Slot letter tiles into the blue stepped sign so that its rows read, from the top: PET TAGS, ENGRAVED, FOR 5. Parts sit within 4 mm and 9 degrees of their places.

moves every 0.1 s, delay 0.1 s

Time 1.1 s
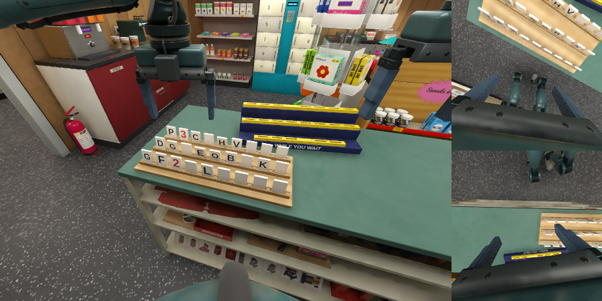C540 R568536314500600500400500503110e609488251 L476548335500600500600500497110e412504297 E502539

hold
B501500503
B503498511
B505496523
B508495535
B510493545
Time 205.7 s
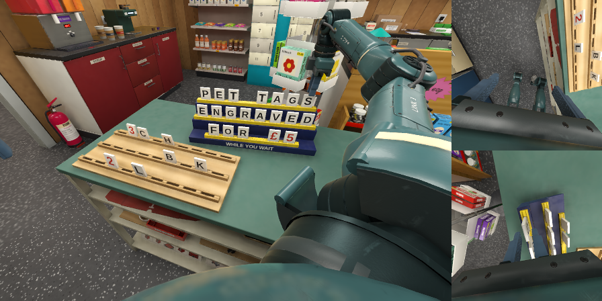C542 R578570412501600504483504402022e580534337 L408546288500600500572500569110e390502215 E457541

R500493500
R500498500
hold
hold
hold
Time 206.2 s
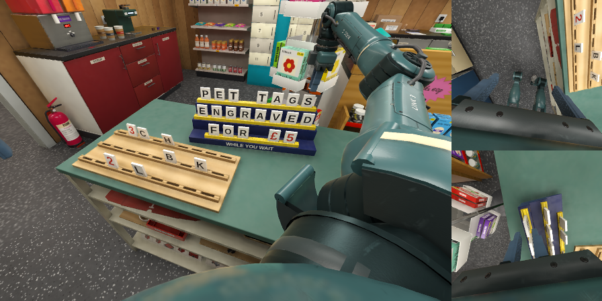C542 R578568412501600504483504402022e579532338 L408546288500600500572500569110e390502215 E457541

hold
B504502500
B513508500
B523514501
B525516501
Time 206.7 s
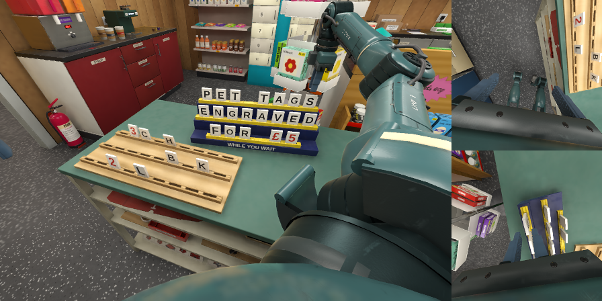C542 R578568412501600504483504402022e580533337 L408546288500600500572500569110e391502215 E457541

B518511501
hold
hold
hold
hold
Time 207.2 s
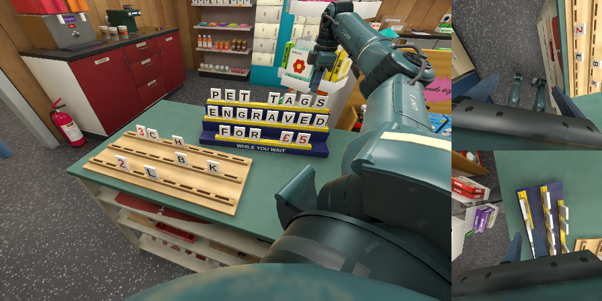C542 R578568412501600504483504402022e579532338 L408546288500600500572500569110e390502216 E457541

hold
hold
hold
hold
R499499498
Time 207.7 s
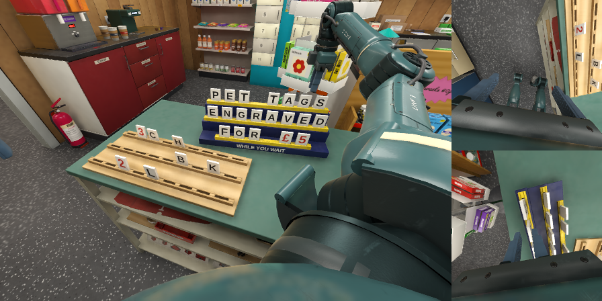C542 R578568412501600504483504402022e579532338 L408546288500600500573500569110e390501215 E457541

R498498494
R496496486
R494494477
R492492470
R491491467
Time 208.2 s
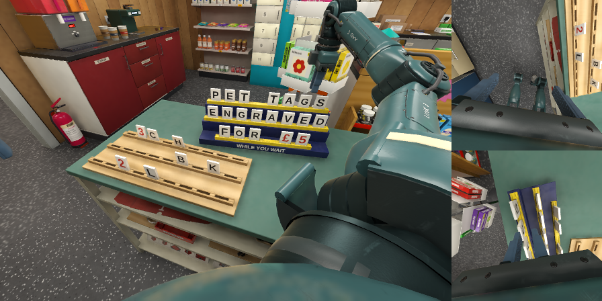C542 R576566405501600504483504402022e585535334 L408546288500600500572500569110e390502215 E457541

R491491470
R493494477
R495496486
R498498493
R499499497
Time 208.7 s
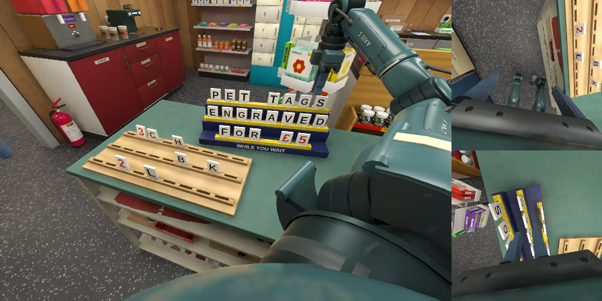C542 R572562393501600504483504402022e593541327 L408546288500600500572500569110e390502215 E457541

hold
hold
hold
hold
hold
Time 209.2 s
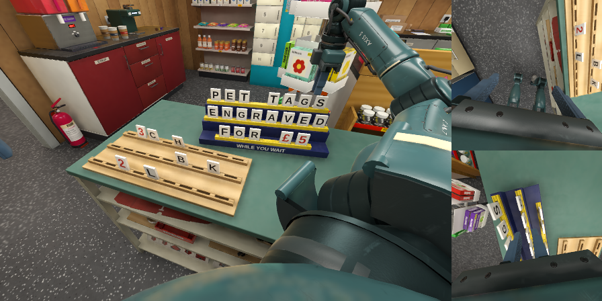C542 R572562393501600504483504402022e593541327 L408546288500600500573500569110e390502215 E457541

hold
hold
hold
hold
hold
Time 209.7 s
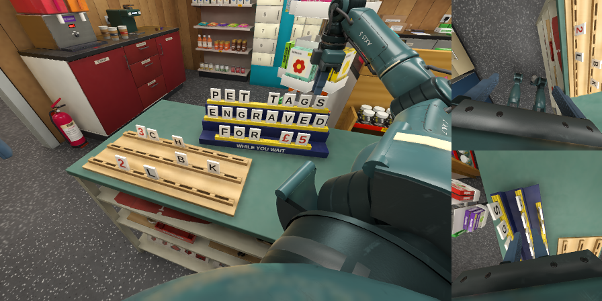C542 R572562393501600504483504402022e593541327 L408546288500600500573500569110e390501215 E457541

done
